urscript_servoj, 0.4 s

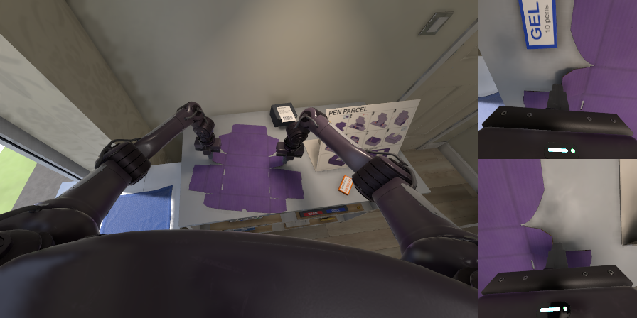R joints 53 20 -61 46 -73 -35 103, 561 -184 822, 0 -2 -100, -1 -100 2, 0. L joints 52 18 -57 45 -73 -38 101, 562 176 822, -1 2 -100, 0 -100 -2, 0. Torso joints 841. Base. Camera 124 5 1537, 52 4 -86, 8 -100 0
servoj([0.9234, 0.3427, -1.0668, 0.8088, -1.2736, -0.6044, 1.7959]) # right
rq_move(255) # right
servoj([0.9023, 0.3102, -0.9961, 0.7820, -1.2828, -0.6674, 1.7556]) # left
rq_move(255) # left
set_torso([0.841])
set_base([0.000, 0.000, 0.0000])

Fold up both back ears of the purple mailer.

servoj([0.9051, 0.3302, -0.9876, 0.8676, -1.2942, -0.5238, 1.8181]) # right
rq_move(254) # right
servoj([0.8829, 0.2949, -0.9167, 0.8446, -1.3078, -0.5895, 1.7833]) # left
set_base([0.000, 0.000, 0.0002])
